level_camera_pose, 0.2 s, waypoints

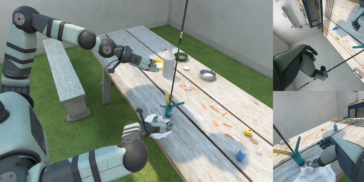R 114 702 609, 34 40 85, 93 1 -38, 62, tips 12 2 105, 18 77 106, 3 77 105, -10 77 102. L 52 410 642, 60 53 60, -71 0 70, 29, tips 13 -11 91, 13 -67 91, 5 -37 62, -9 -34 55. Camera 1571, -2 64 77, 100 3 0
R529675402534540585593501462062t500500500i500500500m500500500r500500500 L513602411560553560429500570029t500500500i500500500m500500500r500500500

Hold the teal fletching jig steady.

done
